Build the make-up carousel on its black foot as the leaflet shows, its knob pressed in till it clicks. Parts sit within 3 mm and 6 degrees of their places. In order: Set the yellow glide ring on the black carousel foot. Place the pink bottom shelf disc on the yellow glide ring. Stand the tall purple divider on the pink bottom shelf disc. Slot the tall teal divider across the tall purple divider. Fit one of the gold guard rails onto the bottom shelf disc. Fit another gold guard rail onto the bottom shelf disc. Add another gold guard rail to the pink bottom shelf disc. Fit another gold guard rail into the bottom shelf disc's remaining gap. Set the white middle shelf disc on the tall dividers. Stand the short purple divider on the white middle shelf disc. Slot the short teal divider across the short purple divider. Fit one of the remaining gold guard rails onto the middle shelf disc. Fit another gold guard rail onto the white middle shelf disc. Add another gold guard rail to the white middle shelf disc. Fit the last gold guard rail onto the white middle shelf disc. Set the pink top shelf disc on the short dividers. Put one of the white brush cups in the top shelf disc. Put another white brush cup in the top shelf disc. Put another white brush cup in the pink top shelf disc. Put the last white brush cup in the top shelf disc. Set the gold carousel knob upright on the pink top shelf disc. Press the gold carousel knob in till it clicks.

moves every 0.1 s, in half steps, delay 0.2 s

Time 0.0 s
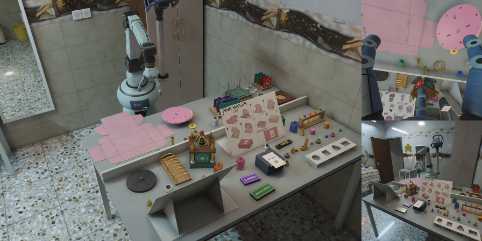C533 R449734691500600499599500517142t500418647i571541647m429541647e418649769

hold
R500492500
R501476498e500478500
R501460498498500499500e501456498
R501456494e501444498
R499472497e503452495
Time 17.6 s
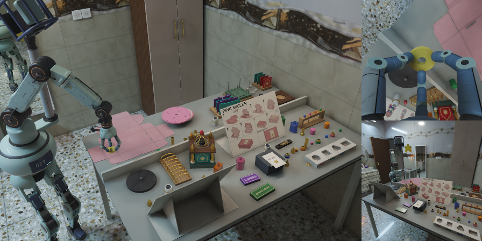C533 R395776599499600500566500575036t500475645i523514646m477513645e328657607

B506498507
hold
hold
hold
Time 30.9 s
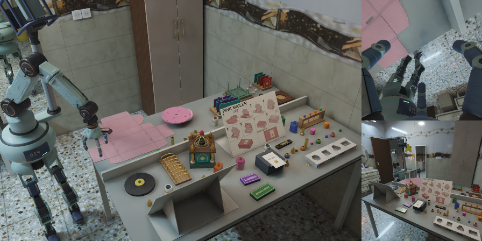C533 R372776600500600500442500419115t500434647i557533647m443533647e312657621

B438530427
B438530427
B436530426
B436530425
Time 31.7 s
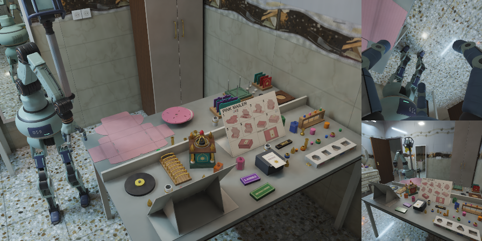C533 R335776615500600500412500452115t500434647i557533647m443533647e291657659

B445526436
B447525438
B452522444
B456520448
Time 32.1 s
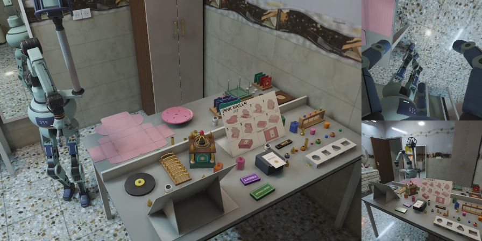C533 R321776627500600500404500471115t500434647i557533647m443533647e287657680

B461517455
B466514462
B471512467
B478509474
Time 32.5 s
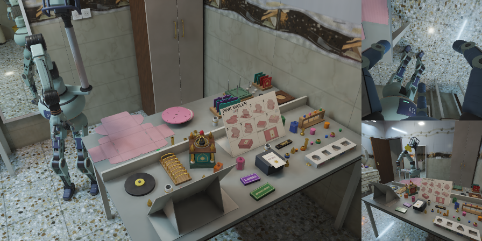C533 R313776638500600500401500486115t500434647i557533647m443533647e287657696

B485506482
B491504489
B496502496
B498503502
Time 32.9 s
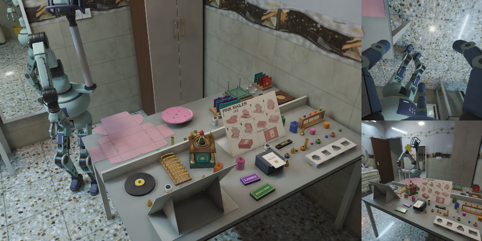C533 R310776643500600500400500493115t500434647i557533647m443533647e288657704

B496506507
B492511512
B489516516
B486520520
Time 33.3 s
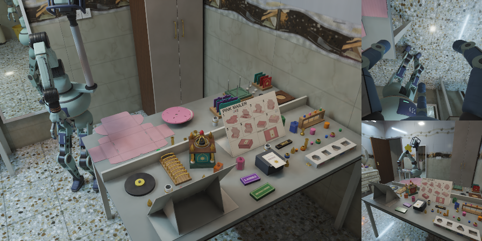C533 R313776644500600500400500492115t500434647i557533647m443533647e290657706

B484524523
B482527526
B479530529
B478531532
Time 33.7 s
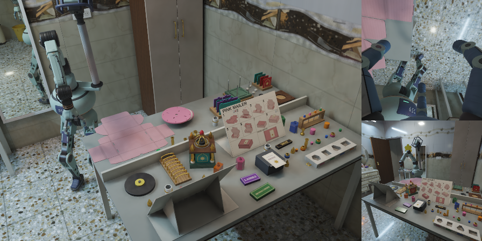C533 R331776652500600500401500486115t500434647i557533647m443533647e302657711

B477533534
B476535535
B475537536
B475536536
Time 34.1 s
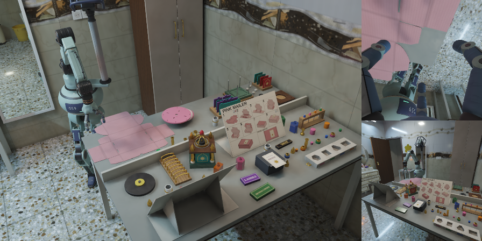C533 R357776665500600500403500476115t500434647i557533647m443533647e322657721

B475535536
B476534535
B477534534
B478532532
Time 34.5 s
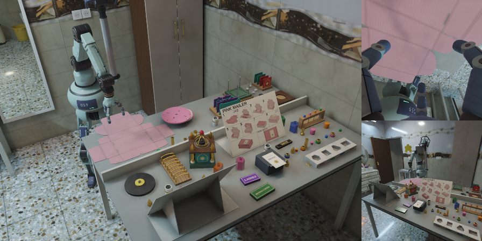C533 R385776684500600500406500465115t500434647i557533647m443533647e345657735

B480529529
B481527527
B484523524
B487520520
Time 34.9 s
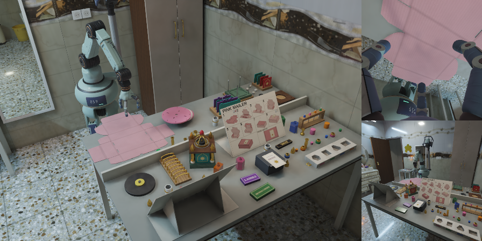C533 R408776702500600500410500457115t500434647i557533647m443533647e363657749

B490516515
B492512511
B495507507
hold
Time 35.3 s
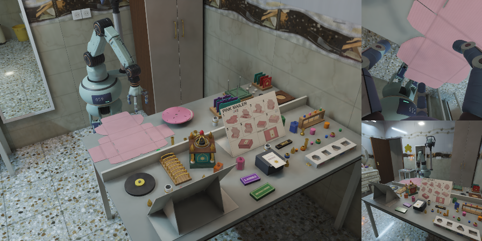C533 R420776713500600500413500452115t500434647i557533647m443533647e373657759

hold
hold
hold
hold
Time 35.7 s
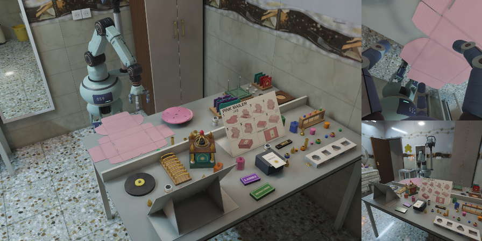C533 R421776715500600500413500451115t500434647i557533647m443533647e375657762

R522504498
R547506494501502498500
R572512494502504497500
R589514492502504497500
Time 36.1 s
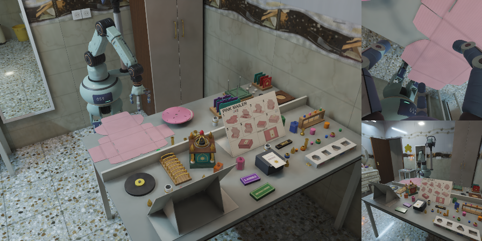C533 R425777715500600500413500451115t500434647i557533647m443533647e376658761

R596514492500504496500
R596514492500504496500
R589514492502504497500
R582514493502504497500
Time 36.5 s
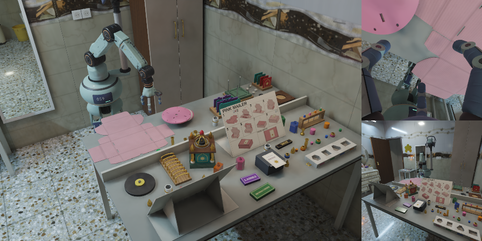C533 R444779713502600501411503454115t500434647i557533647m443533647e386667759

R568510492500502496500
R556508494500502496500
R546508496500502496500
R533506498
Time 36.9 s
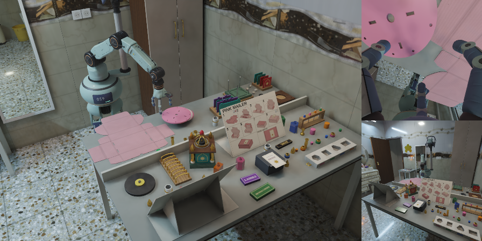C533 R461782712505600503410505456115t500434647i557533647m443533647e396678757

R519502499
R507500499
hold
hold
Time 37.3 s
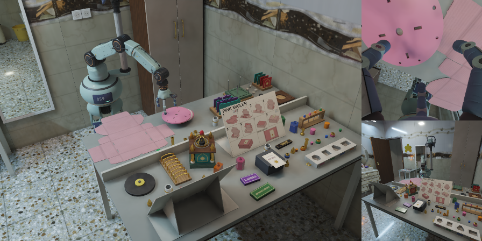C533 R468783712506600503410506457115t500434647i557533647m443533647e400684756

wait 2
R501520498
R504542497500502500500
R505556498
R506554497
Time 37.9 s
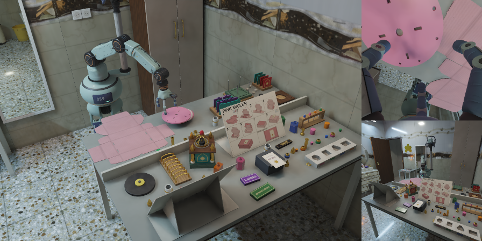C533 R468784712506600503410507457115t500434647i557533647m443533647e400685756

R505550498
R503540499
R502530501
R500522500
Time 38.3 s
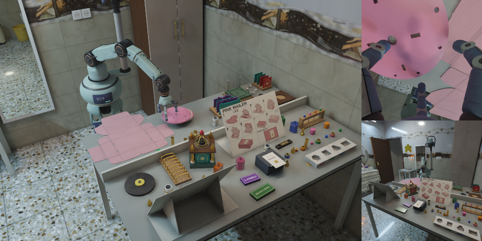C533 R469796711506600503410507457115t500434647i557533647m443533647e403693754

R500512500
hold
hold
hold
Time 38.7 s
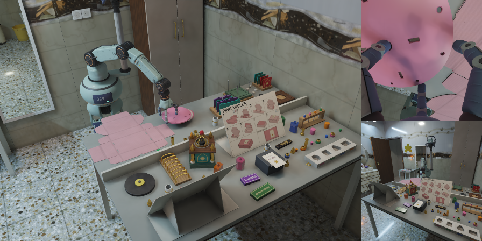C533 R469801711506600503410507457115t500434647i557533647m443533647e404696754

R500502500
R500506500
R500508500
R500508500
R500500500
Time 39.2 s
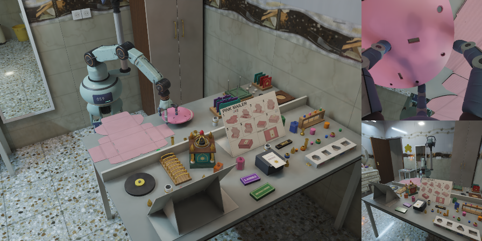C533 R469802711506600503410507457115t500434647i557533647m443533647e404696754

hold
hold
hold
hold
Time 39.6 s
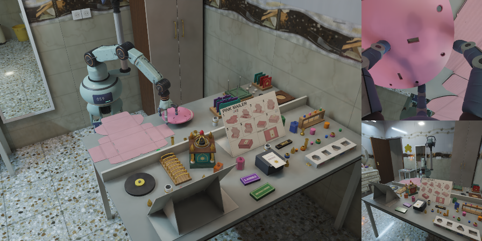C533 R469802711506600503410507457116t500434647i557533647m443533647e404696753

Rt500501500
Rt500504500i499499500m501499500
Rt500506500i496498500m504498500
hold
Rt500499500i496498500m504498500
Ri496498500m499500500
Rt500503500m504497500
Rt500509501i492495501m509494501
Rt500514500i487492500m516491500
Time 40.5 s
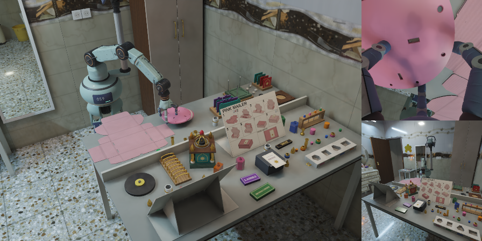C533 R469802711506600503410507457110t500435647i553531647m446531647e404696753

Ri487491500
Rm513491500
Rt500512501i488491500
Rm512490500
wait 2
R501498498498500503500
R501496498498500508500
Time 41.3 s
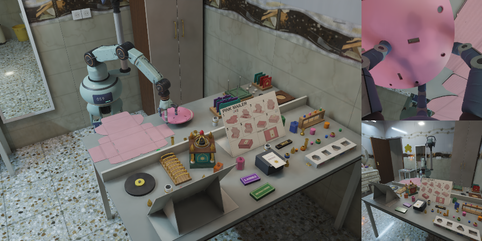C533 R469802711506600503410507457105t500437647i551530647m449530647e404696753

R500494500497500510500t500515499i487489499m513489499
R500494500494500510500
R502494501494500510500
R502496501497500510500i488488499m512488499
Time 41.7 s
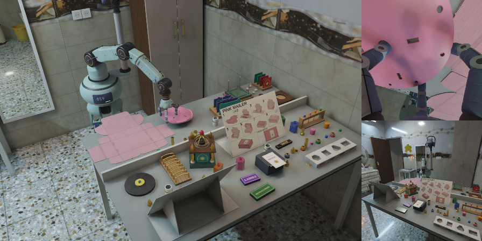C533 R469801711501600501410502457103t500437646i549529647m450529647e405697754

R502498501496500507500
hold
R500500500
Rt500517501i489488499m511488499
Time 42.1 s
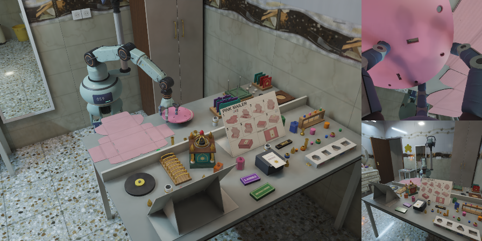C533 R469800711497600498410497457103t500436646i549529647m450529647e407698755

Rt500519501i489487499m512487499
R500486500t500527500i479481497m521481497
R500466500t500531498i474478495m526478495
R502452501t500532498
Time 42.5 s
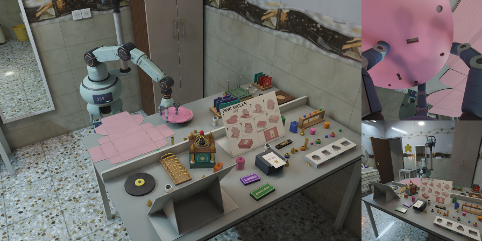C533 R469800711497600498410497457103t500436646i550529647m450529647e407698755

R502446501t500530498m525478495
R500448500i475478495
R500456500
R502472501
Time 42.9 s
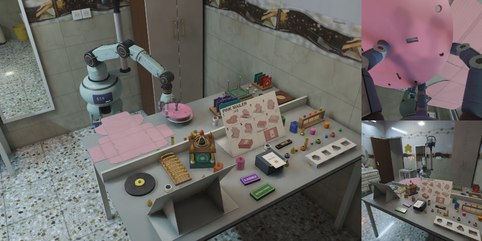C533 R469790711496600497410495457102t500435646i549528647m451528647e406694757

hold
Ri477478495m523478495
hold
hold
R487492499501502498500
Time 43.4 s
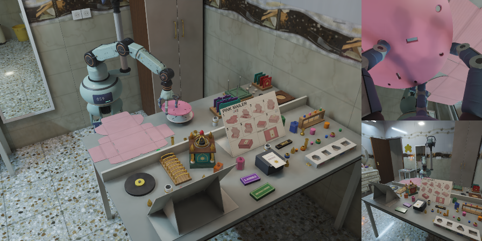C533 R469785711495600497410495457102t500435646i549527647m451527647e405691758

R467484502501504498500
R448478503503508499500
R434474504501512498500i478478495m522478495
R424474505501512498500
